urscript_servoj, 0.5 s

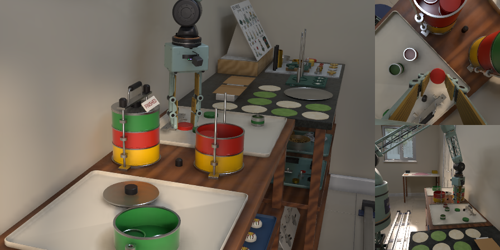R joints -13 52 107 0 20 65, 768 170 73, 2 0 -100, 79 62 1, 52. Torso joints 222. Camera 265 1656 573, 30 -90 -31, -95 -32 2
servoj([-0.2274, 0.9101, 1.8620, -0.0041, 0.3545, 1.1361])
rq_move(179)
set_torso([0.222])

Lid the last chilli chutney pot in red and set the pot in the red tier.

servoj([-0.2288, 0.8100, 2.0308, 0.0099, 0.3030, 0.8048])
rq_move(192)
